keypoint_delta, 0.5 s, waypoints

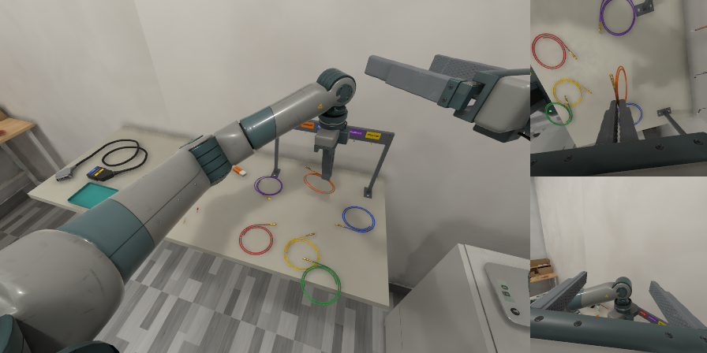R 214 126 375, -41 7 91, 91 12 41, 128. L 181 487 533, 9 100 -4, 45 -1 89, 5. Camera 656, 0 68 73, 100 0 0

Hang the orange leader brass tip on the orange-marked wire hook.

R500500500500500500500500500 L481479492473498535444498551
